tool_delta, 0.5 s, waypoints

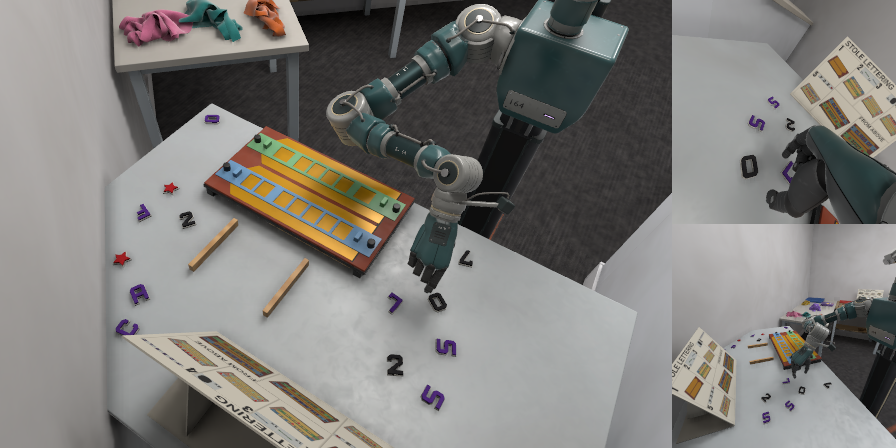R 251 840 517, 0 100 0, -33 0 -94, 32, tips 15 14 125, 15 79 125, 6 44 74, -10 40 66, -21 39 60. Base. Camera 886, 5 79 61, 100 -6 0

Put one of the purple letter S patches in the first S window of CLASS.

R540561503499499590501t500499500i500500500m500500500l501500500 B500500500
